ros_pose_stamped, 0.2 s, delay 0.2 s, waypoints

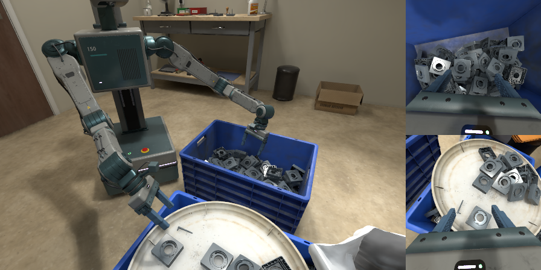R 815 87 450, 38 53 -76, 92 -31 25, 80. L 476 590 339, 3 -27 -96, -91 -41 8, 96. Camera 1220 76 983, -80 26 -54, 32 95 -2
right_pose: {position: {x: 0.8152, y: 0.0867, z: 0.4499}, orientation: {x: -0.736, y: -0.580, z: -0.336, w: 0.095}}
right_gripper: {position: 0.0801}
left_pose: {position: {x: 0.4763, y: 0.5901, z: 0.3391}, orientation: {x: 0.834, y: -0.535, z: 0.086, w: 0.105}}
left_gripper: {position: 0.0961}

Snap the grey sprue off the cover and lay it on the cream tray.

right_pose: {position: {x: 0.8147, y: 0.0868, z: 0.4502}, orientation: {x: -0.736, y: -0.581, z: -0.335, w: 0.094}}
left_pose: {position: {x: 0.4760, y: 0.5904, z: 0.3686}, orientation: {x: 0.834, y: -0.535, z: 0.086, w: 0.104}}
